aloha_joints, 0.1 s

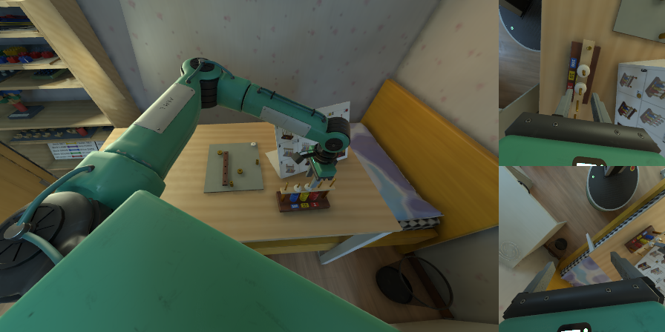R joints 7 113 20 120 -56 100 -144, 375 -419 463, 0 0 -100, 0 100 0, 110. L joints 94 16 -104 100 91 -77 25, 524 -12 163, 0 1 -100, 85 53 0, 37. Torso joints 673. Base. Head 27 51. Camera 123 32 658, 56 29 -78, 45 -89 0
[1.640, 0.287, -1.808, 1.754, 1.591, -1.349, 0.443, 0.33, 0.126, 1.968, 0.351, 2.097, -0.978, 1.752, -2.514, 1.00, 0.673, 0.000, 0.000, 0.000, 0.470, 0.889]

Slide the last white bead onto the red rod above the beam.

[1.681, 0.351, -1.792, 1.757, 1.635, -1.376, 0.387, 0.33, 0.123, 1.971, 0.352, 2.097, -0.977, 1.749, -2.513, 1.00, 0.673, 0.000, 0.000, 0.000, 0.467, 0.888]
